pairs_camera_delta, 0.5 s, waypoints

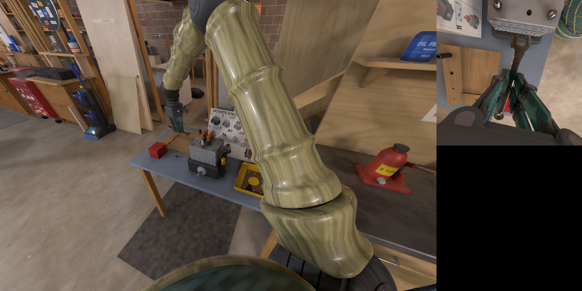R -233 -98 845, 0 78 62, -51 53 -68, 13. Base. Head -32 38. Camera 681, 0 -79 -62

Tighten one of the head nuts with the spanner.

position x=+48 y=-14 z=+36 rotation rx=+0.0 ry=+4.1 rz=+3.2 grip=-13 | base forward=+0 left=+0 turn_left=+0.0 | head pan=+0.1 tilt=-0.1
